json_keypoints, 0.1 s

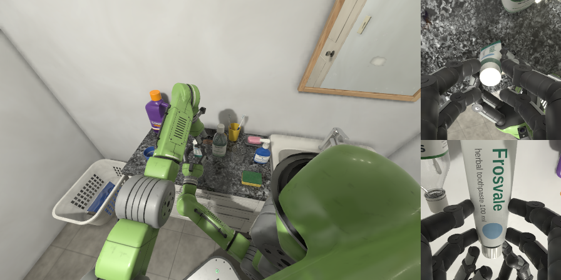R 541 -262 968, 75 -63 20, 64 76 -2, 32, tips 18 -23 146, 18 25 146, -18 22 146, -18 -21 146. L 537 -257 1027, 14 -14 -98, -92 -38 -8, 20, tips 18 18 147, 18 -18 147, -18 -18 147, -18 18 147. Camera 101 -47 1518, 58 -39 -71, -56 -83 0
{"right": {"points": [450.8, -186.9, 943.5, 524.1, -282.2, 968.3, 557.7, -242.3, 967.3], "thumb": [18.5, -23.2, 145.8], "index": [18.4, 25.1, 146.0], "middle": [-18.4, 21.9, 146.0], "ring": [-18.4, -21.0, 145.7]}, "left": {"points": [519.6, -239.7, 1144.1, 518.2, -264.5, 1025.0, 555.3, -249.5, 1028.2], "thumb": [18.4, 17.8, 146.6], "index": [18.4, -18.3, 146.6], "middle": [-18.4, -18.3, 146.6], "ring": [-18.4, 18.3, 146.6]}}

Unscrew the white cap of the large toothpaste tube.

{"right": {"points": [450.7, -186.8, 943.7, 528.8, -276.5, 968.5, 553.0, -247.7, 967.8], "thumb": [18.4, 1.0, 135.2], "index": [18.4, -9.9, 130.2], "middle": [-18.4, -12.4, 128.7], "ring": [-18.4, 12.2, 129.2]}, "left": {"points": [521.0, -242.1, 1132.0, 524.1, -265.5, 1013.4, 552.7, -253.8, 1015.8], "thumb": [18.4, 12.8, 146.6], "index": [18.4, -13.3, 146.5], "middle": [-18.4, -13.3, 146.5], "ring": [-18.4, 13.3, 146.5]}}
